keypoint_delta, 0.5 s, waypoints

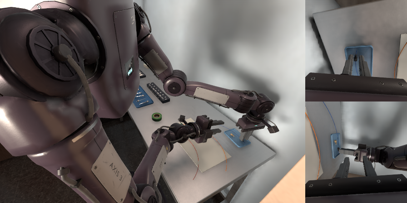R 282 480 469, 92 20 33, 14 -97 20, 33. L 432 576 486, 0 100 1, -98 0 -19, 14. Base. Camera 1407, -2 58 82, 100 3 0

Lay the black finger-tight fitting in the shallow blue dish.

R500500500 L499425501471499494530499505 B500500500
